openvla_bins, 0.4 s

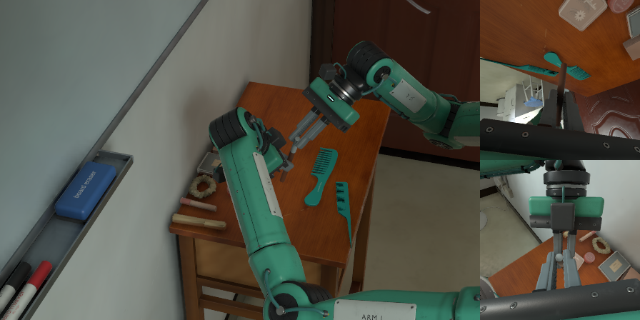R 118 -42 1625, -67 72 18, -62 -68 41, 11. L 94 5 1670, 51 29 81, -42 -74 53, 10. Camera 1191, -2 -78 -62

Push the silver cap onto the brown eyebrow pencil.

129 124 124 128 128 128 0 128 128 128 128 128 128 0
